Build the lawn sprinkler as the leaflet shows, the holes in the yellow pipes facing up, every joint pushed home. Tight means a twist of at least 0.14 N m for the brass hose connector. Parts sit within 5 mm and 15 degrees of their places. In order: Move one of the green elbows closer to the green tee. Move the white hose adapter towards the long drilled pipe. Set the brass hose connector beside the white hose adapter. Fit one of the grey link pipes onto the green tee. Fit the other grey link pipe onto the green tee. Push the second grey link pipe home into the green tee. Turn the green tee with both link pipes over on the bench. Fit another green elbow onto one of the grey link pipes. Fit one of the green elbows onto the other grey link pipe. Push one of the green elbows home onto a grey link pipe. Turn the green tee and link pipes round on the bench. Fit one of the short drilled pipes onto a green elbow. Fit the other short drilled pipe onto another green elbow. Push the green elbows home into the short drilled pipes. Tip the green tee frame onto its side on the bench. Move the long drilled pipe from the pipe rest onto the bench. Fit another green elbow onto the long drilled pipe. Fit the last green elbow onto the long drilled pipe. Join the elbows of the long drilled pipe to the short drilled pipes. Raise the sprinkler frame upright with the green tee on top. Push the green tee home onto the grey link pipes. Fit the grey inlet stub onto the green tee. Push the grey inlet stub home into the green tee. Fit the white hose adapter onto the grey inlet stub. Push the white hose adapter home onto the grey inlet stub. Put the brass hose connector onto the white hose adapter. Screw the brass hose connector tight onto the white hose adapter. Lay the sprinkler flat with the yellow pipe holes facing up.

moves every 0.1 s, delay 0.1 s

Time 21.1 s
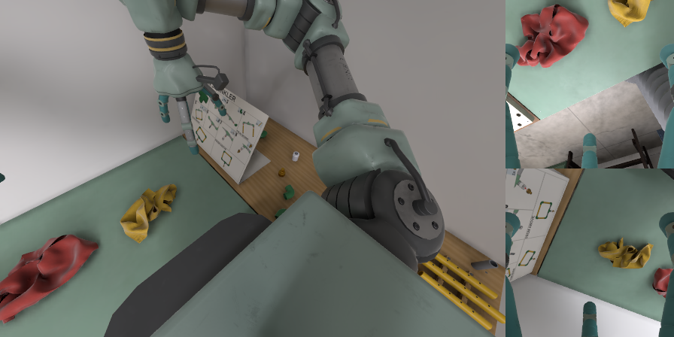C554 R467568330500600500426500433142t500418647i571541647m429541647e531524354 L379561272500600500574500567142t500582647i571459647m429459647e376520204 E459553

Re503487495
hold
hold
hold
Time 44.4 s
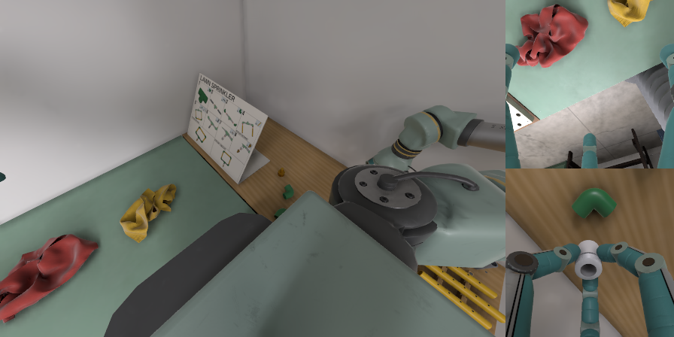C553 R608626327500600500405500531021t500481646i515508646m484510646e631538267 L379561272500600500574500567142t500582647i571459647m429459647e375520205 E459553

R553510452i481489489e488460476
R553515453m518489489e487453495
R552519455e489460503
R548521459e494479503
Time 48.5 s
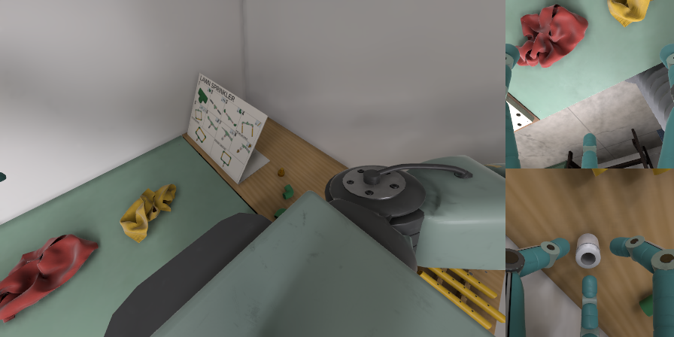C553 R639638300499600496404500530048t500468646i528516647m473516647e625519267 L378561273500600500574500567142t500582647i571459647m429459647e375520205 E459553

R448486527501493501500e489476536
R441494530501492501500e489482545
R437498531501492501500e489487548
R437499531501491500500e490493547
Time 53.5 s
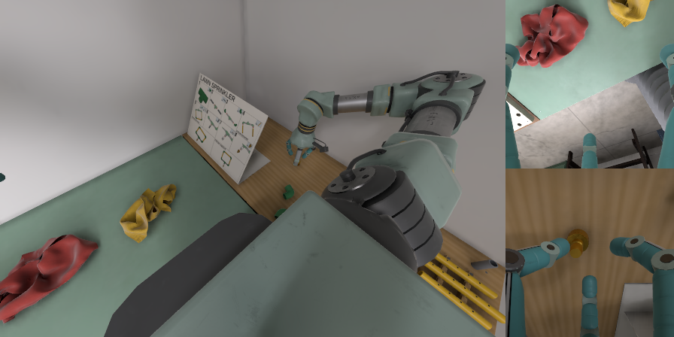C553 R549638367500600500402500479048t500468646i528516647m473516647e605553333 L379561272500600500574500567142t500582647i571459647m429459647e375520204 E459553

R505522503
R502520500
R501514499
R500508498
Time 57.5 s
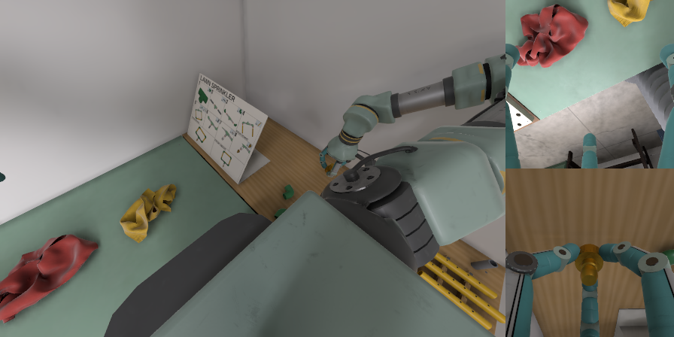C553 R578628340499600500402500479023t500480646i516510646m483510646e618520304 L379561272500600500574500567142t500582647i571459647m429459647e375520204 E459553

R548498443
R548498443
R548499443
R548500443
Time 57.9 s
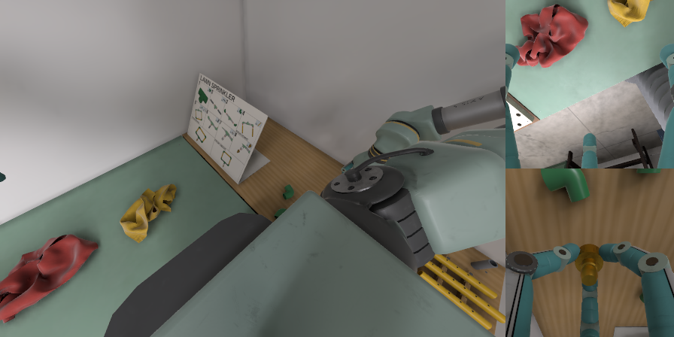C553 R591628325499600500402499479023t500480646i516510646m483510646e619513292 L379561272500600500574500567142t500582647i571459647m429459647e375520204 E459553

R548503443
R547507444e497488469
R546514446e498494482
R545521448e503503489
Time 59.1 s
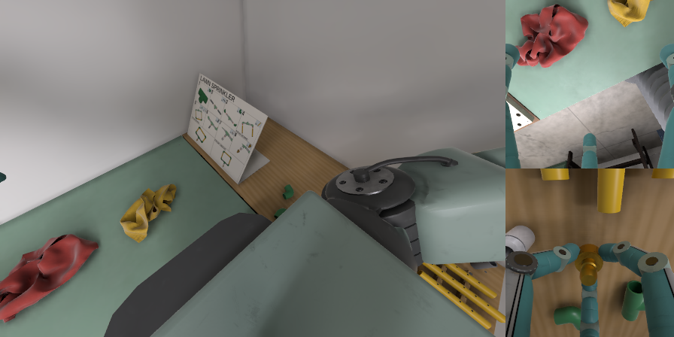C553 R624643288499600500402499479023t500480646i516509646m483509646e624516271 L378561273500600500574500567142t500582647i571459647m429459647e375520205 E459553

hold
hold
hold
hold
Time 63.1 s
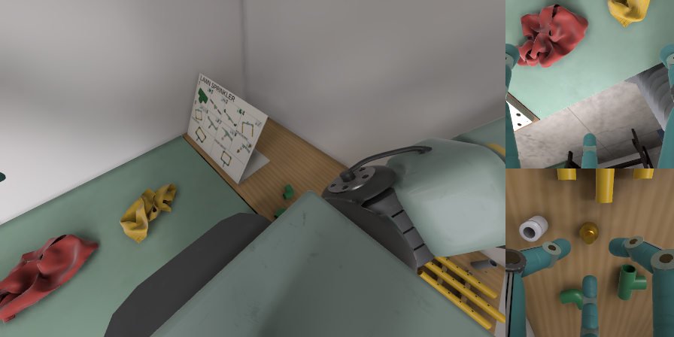C553 R624630288504600496402503479046t500469646i527515646m473516647e615502283 L379561272500600500574500567142t500582647i571459647m429459647e375520205 E459553

B499501500
B492505500
B480513500
B470519500
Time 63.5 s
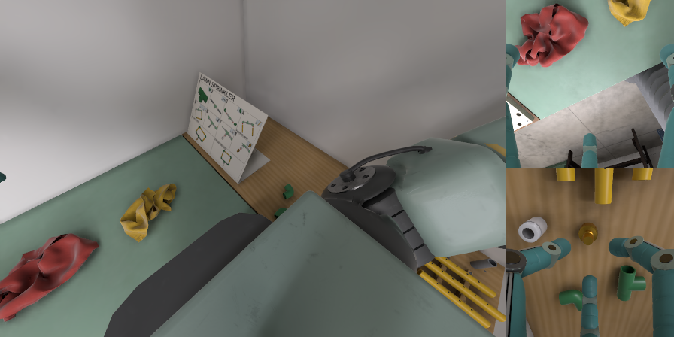C554 R624630287504600496402503479046t500469646i527515646m473516647e615502280 L379561272500600499574501567142t500582647i571459647m429459647e376520202 E459553

R502497492 B468521500
B476515500
B489507499
B499500494
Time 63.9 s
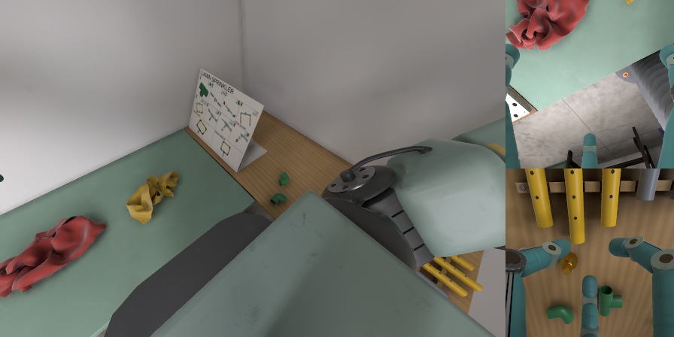C553 R624630289504600498402503479046t500469646i527515646m473516647e614502287 L378560273500600501574499567142t500582647i571459647m429459647e374521209 E459553

R499502511498500500500 B502499487
Re500500498 B502499479
B501499471
B499500463
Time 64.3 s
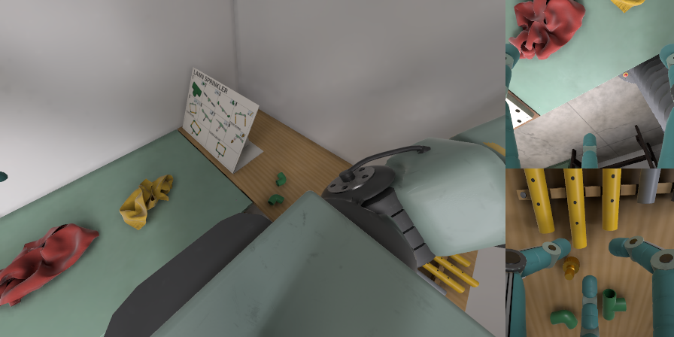C554 R624630287504600495402503479046t500469646i527515646m473516647e615502281 L379561272500600499574500567142t500582647i571459647m429459647e376520203 E459553

B498501455
B498501448
R499499502 B498500442
B499499436
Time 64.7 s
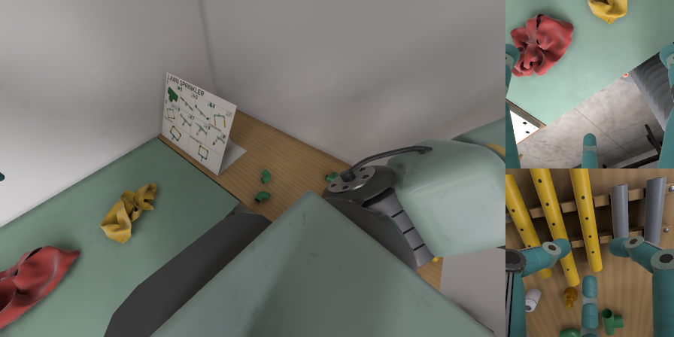C553 R624630288504600496402503479046t500469646i527515646m473516647e615502283 L378560273500600500574500567142t500582647i571459647m429459647e375520206 E459553

B499499431
B499500425
B498500421
B498500418
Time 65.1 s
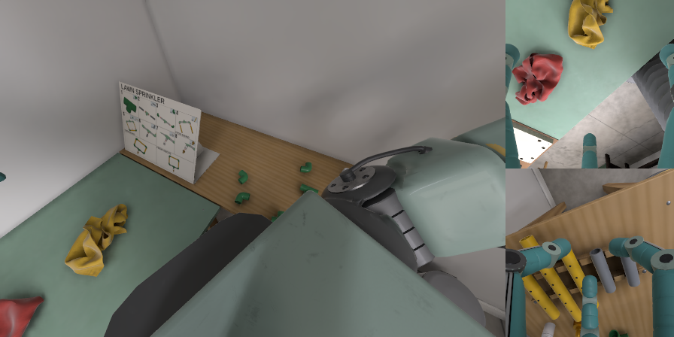C554 R624630288504600496402503479046t500469646i527515646m473516647e613502285 L379561272500600500574500567142t500582647i571459647m429459647e376520201 E459553

B498500415
B498500413
B498500411
B498500411
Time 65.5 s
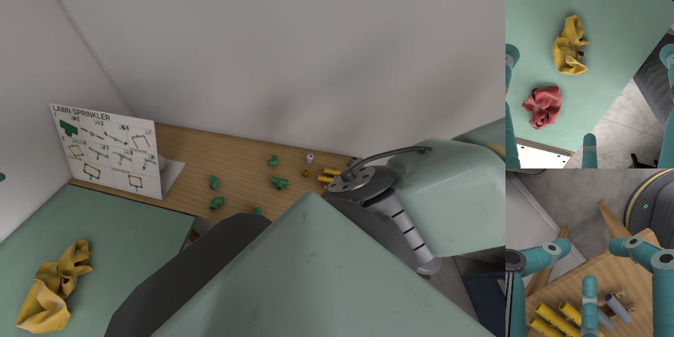C553 R624630288504600496402503479046t500469646i527515646m473516647e615502282 L379561272500600500574500567142t500582647i571459647m429459647e375520205 E459553

B499500411
B499500412
B498500413
B498500415
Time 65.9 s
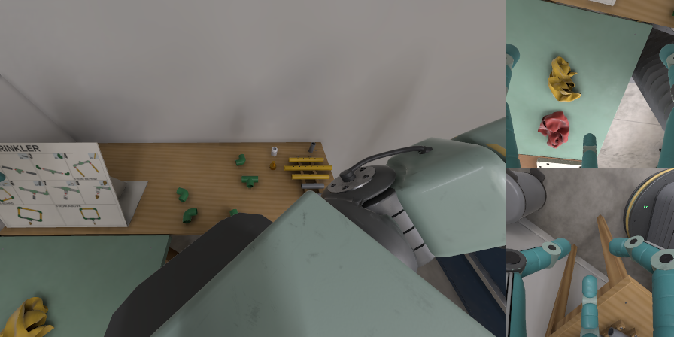C553 R624630288504600496402503479046t500469646i527515646m473516647e613502286 L379561272500600500574500567142t500582647i571459647m429459647e376520201 E459553

B498500419
B499500423
B498500427
B499500432
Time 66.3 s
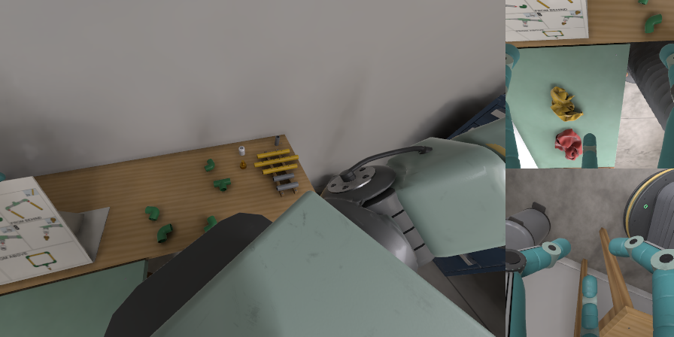C553 R624630288504600496402503479046t500469646i527515646m473516647e613502285 L379561272500600500574500567142t500582647i571459647m429459647e375520201 E459553

B499500438
B499500445
B499500451
B499500458
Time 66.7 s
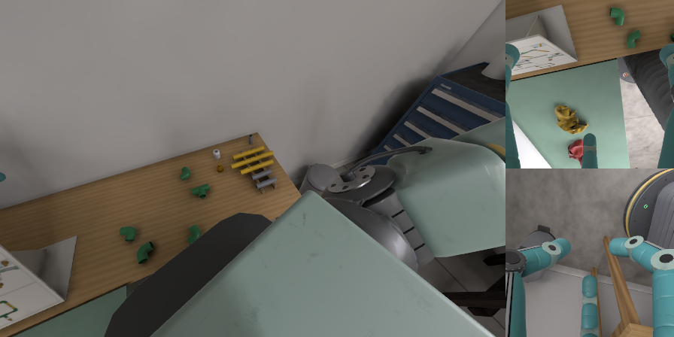C553 R624630288504600496402503479046t500469646i527515646m473516647e615502282 L379561272500600500574500567142t500582647i571459647m429459647e375520205 E459553

B499500465
B499499473
B500500481
B500500490
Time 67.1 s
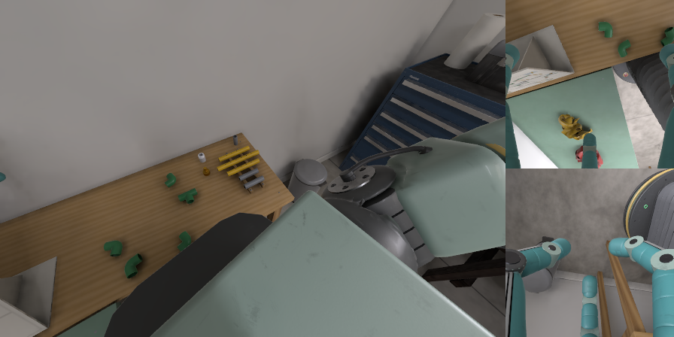C553 R624630288504600496402503479046t500469646i527515646m473516647e615502282 L379561272500600500574500567142t500582647i571459647m429459647e375520205 E459553

hold
hold
hold
hold
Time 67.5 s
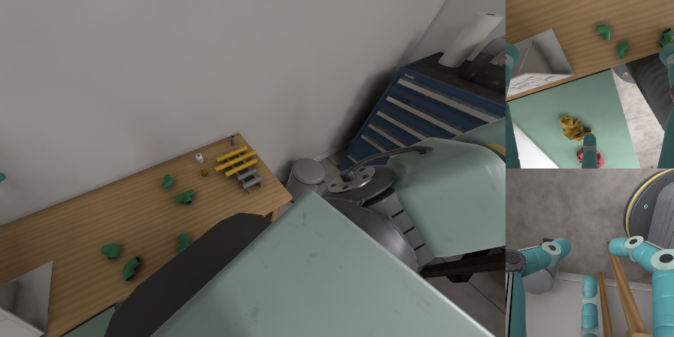C553 R624630288504600496402503479046t500469646i527515646m473516647e615502282 L379561272500600500574500567142t500582647i571459647m429459647e375520205 E459553

E501500
E516500
E545500
E579500
E605500
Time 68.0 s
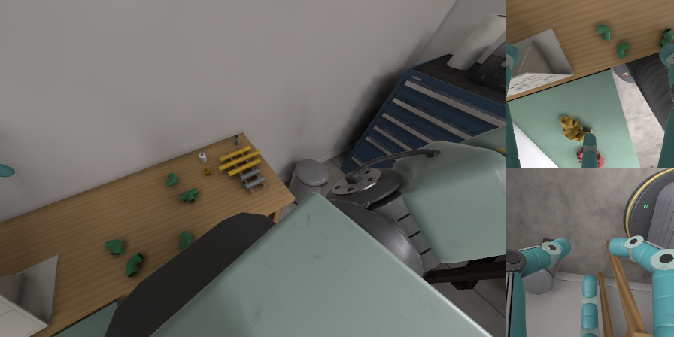C553 R629630277503600496401503488046t500469646i527515646m473516647e619502272 L383561283500600500580500560142t500582647i571459647m429459647e373520216 E464553

E612500
E598500
E566500
hold
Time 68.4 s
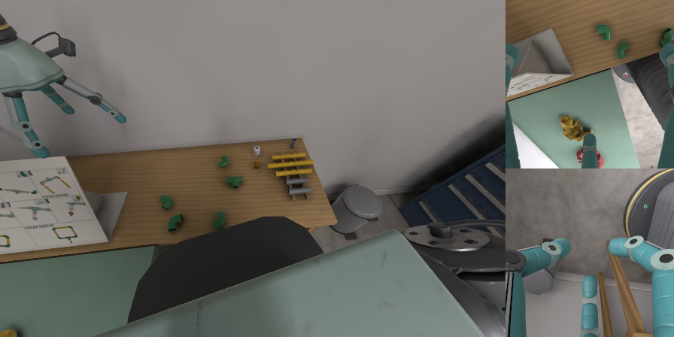C553 R637630220501600495405503530046t500469646i527515646m473516647e627502220 L417561329500600500598500521142t500582647i571459647m429459647e380520272 E489553

hold
hold
hold
hold
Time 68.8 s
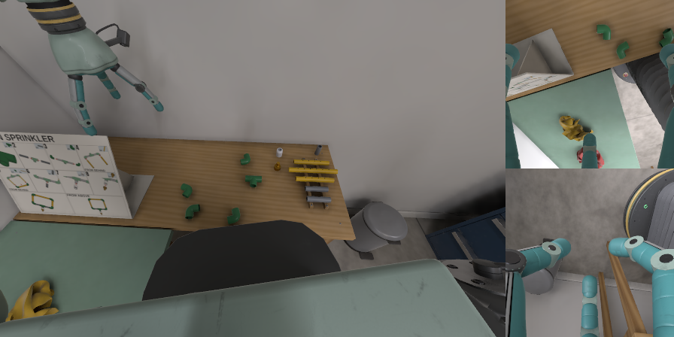C553 R636630209501600495407503538046t500469646i527515646m473516647e625502210 L425561335500600500599500513142t500582647i571459647m429459647e384520282 E493553

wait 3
L500499499500499500500
L501500500500497500500
L502501501500495500500
L504502502500493501500
L505503503500490501500
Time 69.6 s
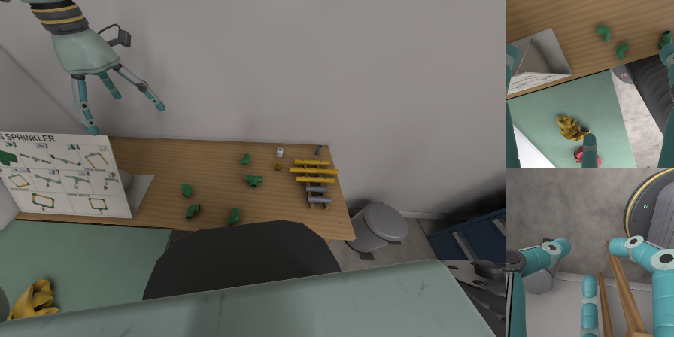C553 R636630209501600495408503538046t500469646i527515646m473516647e625502210 L426561336500600500598500517142t500582647i571459647m429459647e384520282 E493553

L507504503500488501500
L508505504500486501500e506500506
L509505504501484501500e507499507
L510506505501482501500e508499508
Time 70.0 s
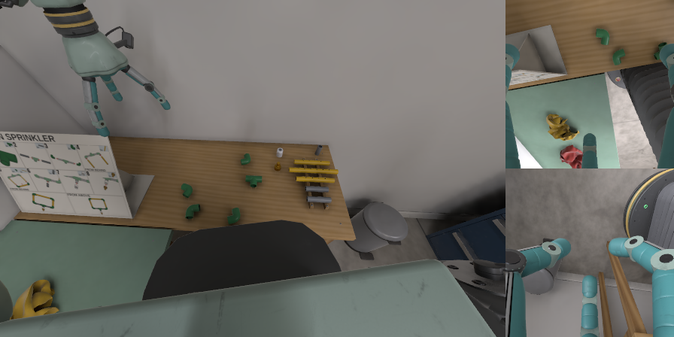C553 R636630209501600495408503538046t500469646i527515646m473516647e625502210 L428563337499600499596501529142t500582647i571459647m429459647e386521284 E493553

L512507506501480501500e509501510
L513508507501478501500e510502511
L515509507501477501500e512503513
L516510507501475501500e513503513
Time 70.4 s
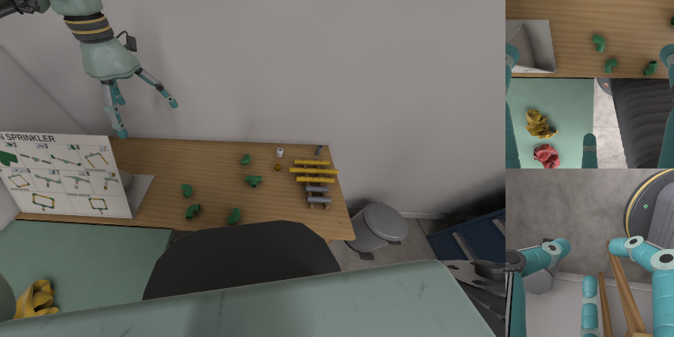C553 R636630209501600495408503538046t500469646i527515646m473516647e625502210 L431565340497600500587502549142t500582647i571459647m429459647e388521287 E493553

L517511507501473501500e513503513
L518512508501471501500e514503514
L519513508501470501500e515504515
L521514508502469501500e516505515
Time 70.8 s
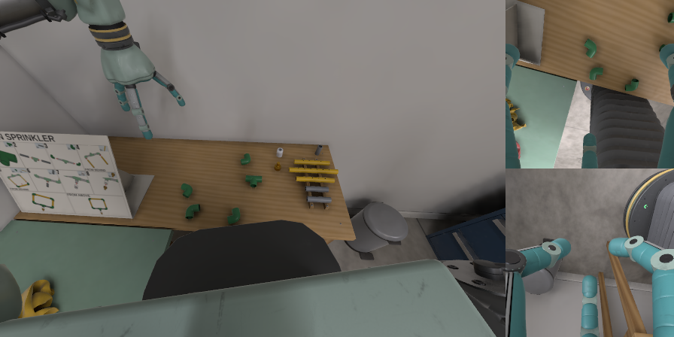C553 R636630209501600495407503538046t500469646i527515646m473516647e625502210 L437569342496600500569503572142t500582647i571459647m429459647e392522291 E493553

L522515507502468501500e516506515
L523515507502466501500e517506515
L524515507502465501500e519506516
L525516507502464501500e520506516
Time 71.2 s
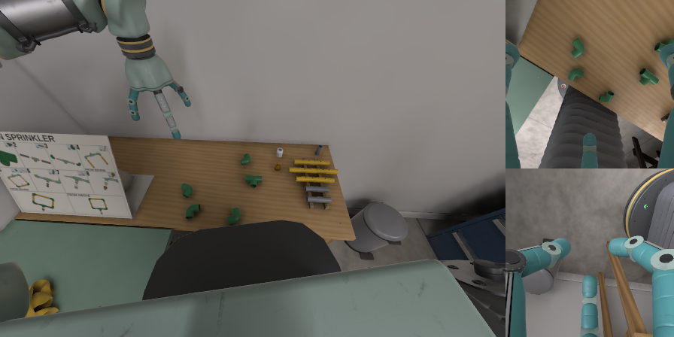C553 R636630209501600495408503538046t500469646i527515646m473516647e625502210 L444574345495600500541502591142t500582647i571459647m429459647e397523295 E493553

L526517506503464501500e520508516
L527517505503463500500e520507515
L528518505503462500500e520507514
L528519504503462500500e521509515
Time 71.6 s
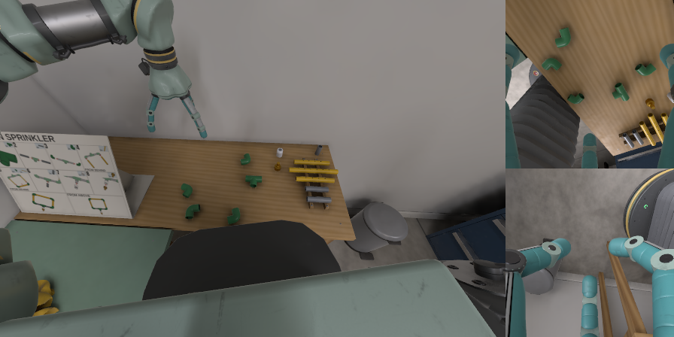C553 R636630209501600495408503538046t500469646i527515646m473516647e625502210 L452579348494600500503500600142t500582647i571459647m429459647e403525300 E493553

L529519503503462500500e522509515
L529519502503462500500e522510514
L529519502503462499500e522509513
L530519501503462499500e523510513
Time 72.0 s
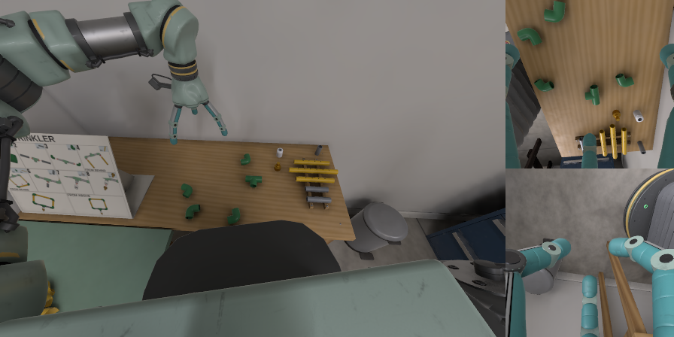C553 R636630209501600495408503538046t500469646i527515646m473516647e625502210 L461586349493600500463497593142t500582647i571459647m429459647e409528305 E493553

L530518500503462499500e522510512
L530519498503462499500e522511512
L529518498503463498500e522510511
L529518497502464498500e521511510
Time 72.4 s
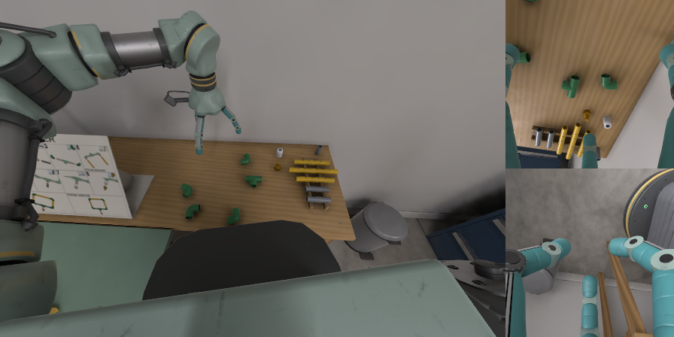C553 R636630209501600495407503538046t500469646i527515646m473516647e625502209 L472593350494600501425495566142t500582647i571459647m429459647e417531309 E493553

L529518496502465498500e521511509
L528517496502466498500e522510509
L527516496502467498500e520511508
L526516495501468498500e521511508
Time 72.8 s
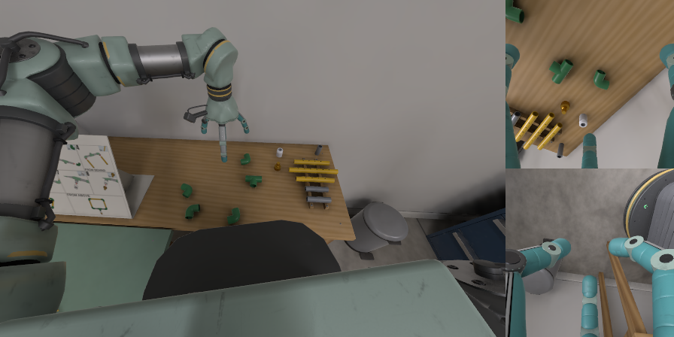C553 R636630209501600495407503538046t500469646i527515646m473516647e625501210 L480598349495600501408495539142t500582647i571459647m429459647e422534312 E493553

L526515494501469498500e520511507
L525514493501471498500e518510506
L523513493501472498500e517508505
L522513493501474498500e517509505
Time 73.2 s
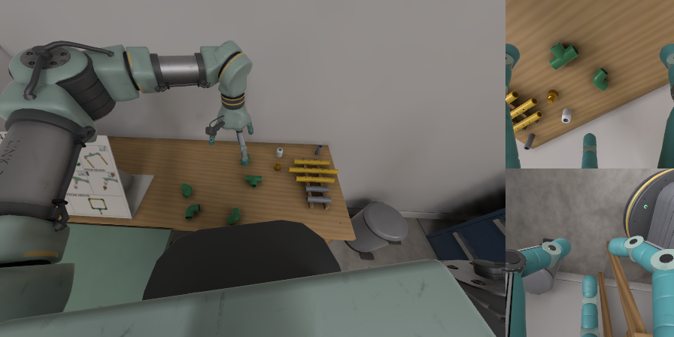C553 R636630209501600495407503538046t500469646i527515646m473516647e625501210 L489603348497600501400497506142t500582647i571459647m429459647e428537314 E493553

L520512493500475498500e515508504
L519511493500477499500e516508504
L517509494500479499500e514507503
L516508494500482499500e514507503
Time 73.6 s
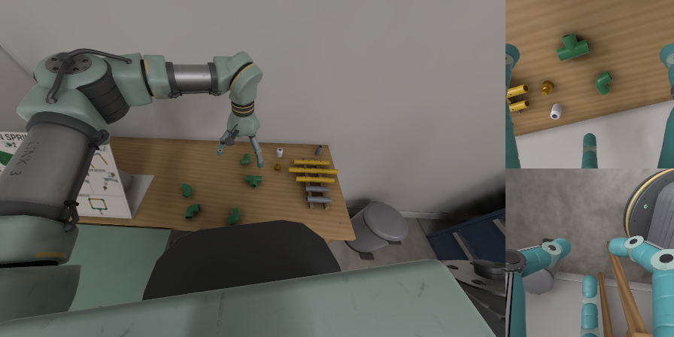C553 R636630209501600495408503538046t500469646i527515646m473516647e625502210 L495607346498600500402498480142t500582647i571459647m429459647e433539315 E493553

L514507494500484499500e511506502
L512506494500486498500e510504502
L510505495500487499500e507504501
L508504496500489499500e507504501
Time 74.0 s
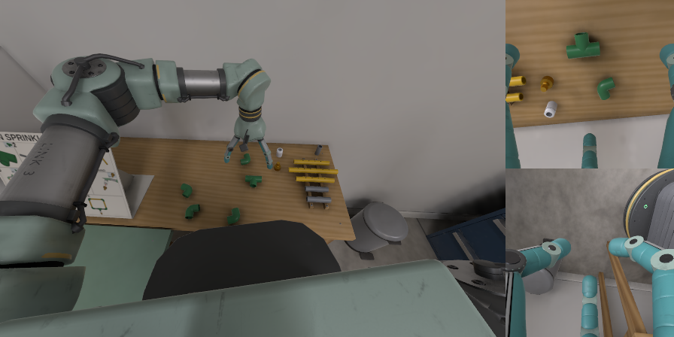C553 R636630209501600495408503538046t500469646i527515646m473516647e625501210 L500609345499600500407499463142t500582647i571459647m429459647e436541316 E493553

L506503496500492499500
L505502497500494499500
hold
hold
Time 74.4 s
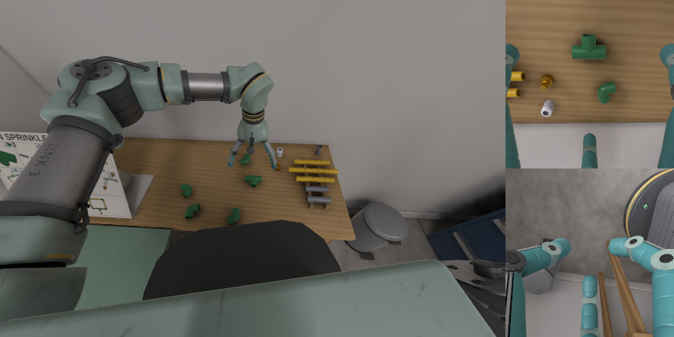C553 R636630209501600495407503538046t500469646i527515646m473516647e625501210 L502611344500600500411500454142t500582647i571459647m429459647e438542316 E493553

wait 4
L499498498
L498497497
hold
hold
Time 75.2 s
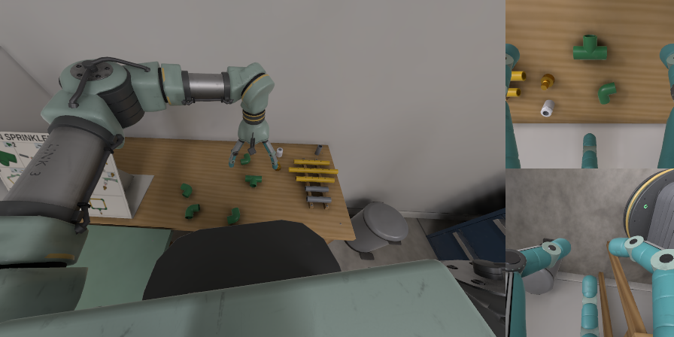C553 R636630209501600495407503538046t500469646i527515646m473516647e625501210 L502610344500600500411500454142t500582647i571459647m429459647e438542316 E493553

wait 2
R499499500
R501501504501501500500
R502505511502503501500e505507497
R505510521503506502500e508513496
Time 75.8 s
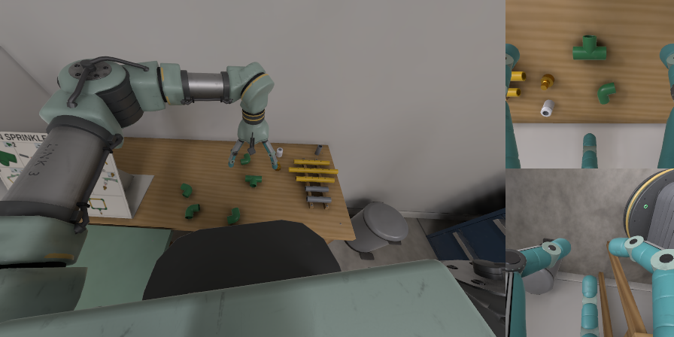C553 R636630209501600495408503538046t500469646i527515646m473516647e625501210 L502610343500600500411500454142t500582647i571459647m429459647e438542316 E493553

R506515532504509503500e512520495 L500499499
R507518545506512504500e515526496
R506520561508515507500e518532496
R501519577510517511500e521538498 L499499499
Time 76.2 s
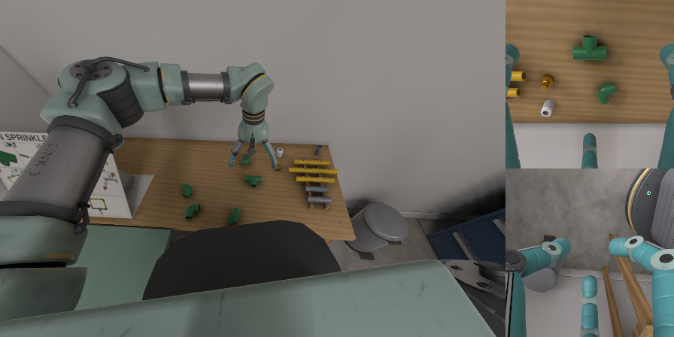C553 R638635220497600500412498547046t500469646i527515646m473516647e629509208 L502610344500600500411500454142t500582647i571459647m429459647e438542316 E493553

R491516592512515515500e524546503
R475513602512508520500e526551507
R454509606512496524500e529558517
R433507601510479526500e531564529
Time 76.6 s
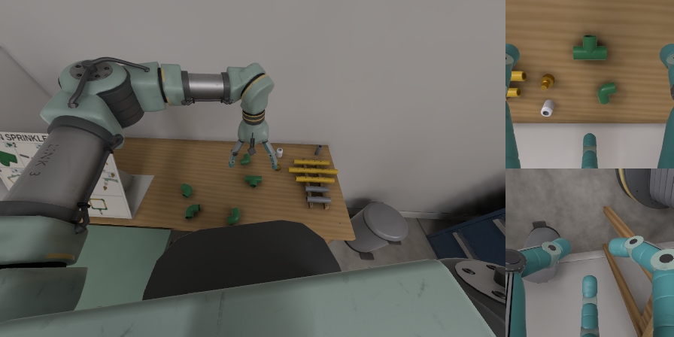C553 R635640245484598511421481558046t500469646i527515646m473516647e634519209 L502611344500600500411500454142t500582647i571459647m429459647e438542316 E493553

R417503589509463524500e530565542
R410498576509451519500e527563553
R411491565511444514500e521559563
R417484557512441509500e515551573
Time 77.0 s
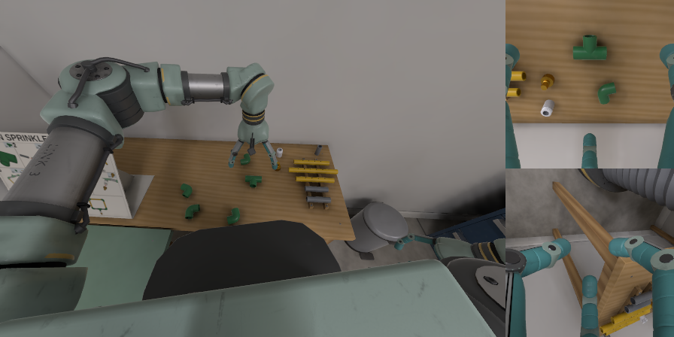C553 R612642274456589510416455530046t500469646i527515646m473516647e643539220 L502611343500600500411500454142t500582647i571459647m429459647e437542316 E493553

R426478552513440504500e508541580
R436472548515440500500e501531583
R445467545516442496500
R454464542517445492500
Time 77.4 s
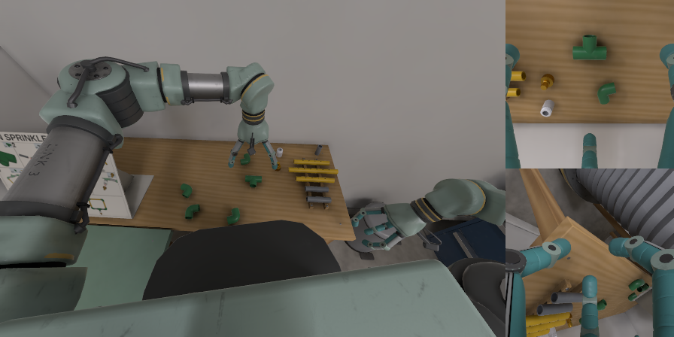C554 R587637290449585490420449469046t500469646i527515646m473516647e647553242 L502610343500600500411500454142t500582647i571459647m429459647e437542316 E493553

R461463540517449489500e484501580 Le503501500
R468462538518454487500e481493575
R474461536518459485500e478483569 Le502501500
R479462534517464485500
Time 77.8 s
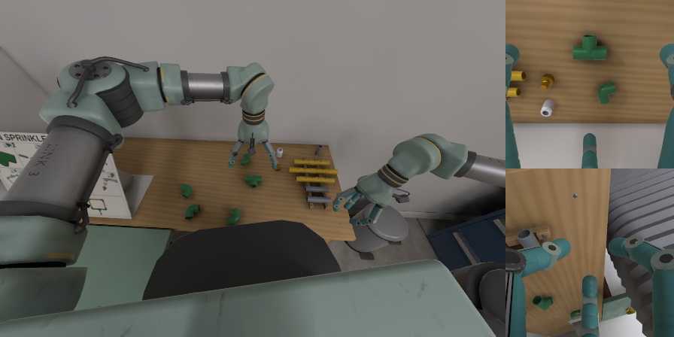C554 R574627303466592481449465422046t500469646i527515646m473516647e643556267 L502611343500600500411500454142t500582647i571459647m429459647e438542316 E493553

R483463530516468485500
R486465526514473486500
R488468522513478487500
R490473517511483489500
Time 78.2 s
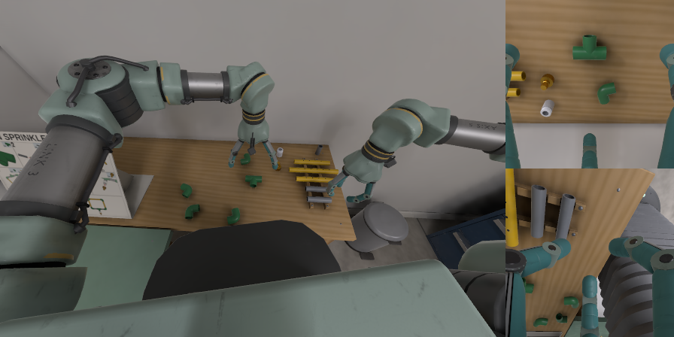C554 R569615314487599490478487403046t500469646i527515646m473516647e636548283 L502610343500600500411500454142t500582647i571459647m429459647e438541316 E493553

R492479513508487491500
R494485508506491494500
R496491504
hold
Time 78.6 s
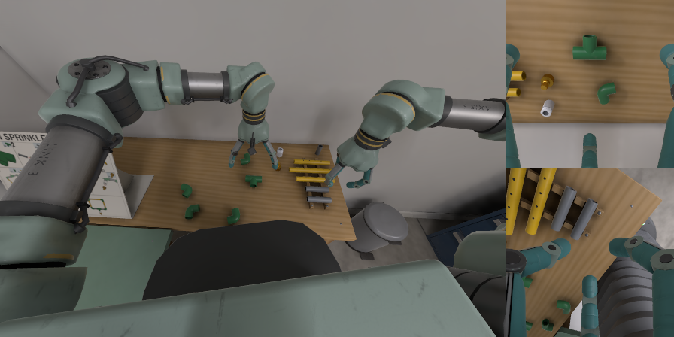C554 R567608319499600499494499400046t500469646i527515646m473516647e631543291 L502610343500600500411500454142t500582647i571459647m429459647e438541316 E493553

hold
hold
R499499499500497500500t500502500i498499500m502499500 L499513499t500497500i498501500m502501500
R498500499500493500500t500504500i496498500m504498500 L499529499t500489500i490506500m510506500
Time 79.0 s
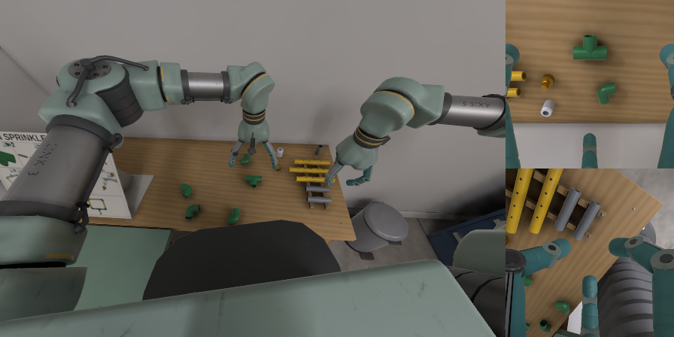C554 R566607320500600500496500400046t500470646i527515646m473516647e630542292 L502610343500600500411500454142t500581647i570459647m430459647e438542316 E493553

R498502499500487500500t500501500i499500500m501499500 L499548499t500488500i490506500m510506500
R498503499501483500500t500505499i494497498m506496498 L499557499t500490500i491506500m509506500
R498504499501479500500t500502500i498499500m502499500 L499556499t500493500i491505500m509505500
R498504498501477500500t500505499i493496498m507496498 L499547499t500495500i490505500m510505500
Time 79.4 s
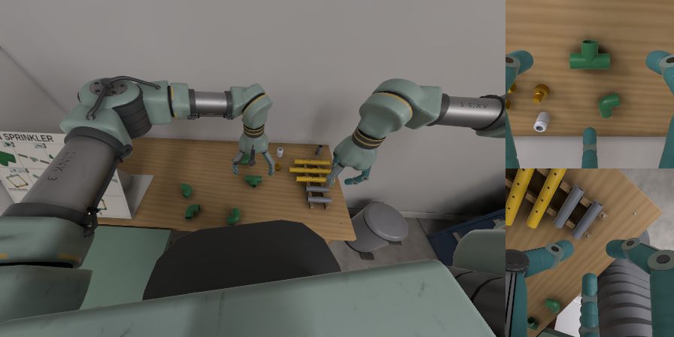C554 R566608320500600500509500400037t500474646i523513645m477513646e630542292 L502624343500600499411500454121t500568647i559466647m441466647e438549316 E493553

R498504498501475499500t500499501i501500501m499501501 L499531498t500495500i490505500m510505500
R498504499502475499500 Lt500494500i490506500m509506500
R498504499502475499500 Lt500493500i490506500m509506500
R498504499501475499500i501501501 Lt500492500i490506500m510506500
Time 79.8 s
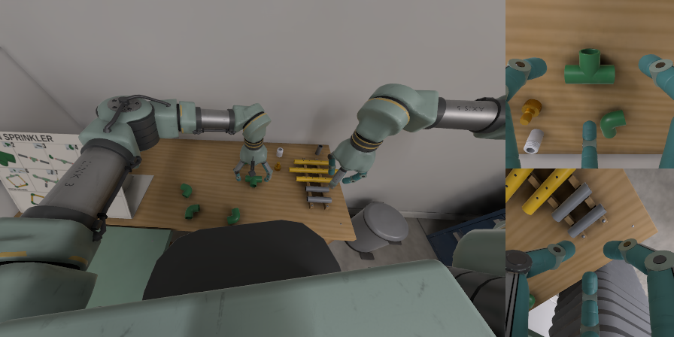C554 R566610320500600502534502406036t500474647i522512646m478513646e630542292 L502635343500600499411500454097t500561647i547473647m453473647e439558316 E493553

R498505498501474499500e499497502 Lt500492500i490506500m510506500
R497505499501474499500 Lt500491500i490506500m510506500
R497505499501474500500 Lt500492500i489506500m511506500
R497505499501475499500 Lt500490500i494503500m509505500
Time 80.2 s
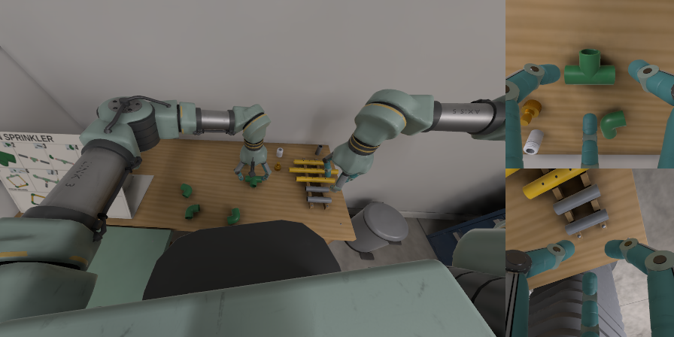C554 R565612320500600503559502419037t500473647i523513647m477513647e630542293 L502635343500600500411500454072t500550647i535480647m464480647e439558316 E493553

R498504499501475499500 Lt500488500i495503500m505503500
R498504499501475499500 Lt500488500i497502500m503502500
R498504499501474499500 Lt500496499i494504498m506503498
R498505499501474499500 Lt500486495i480512492m520511492
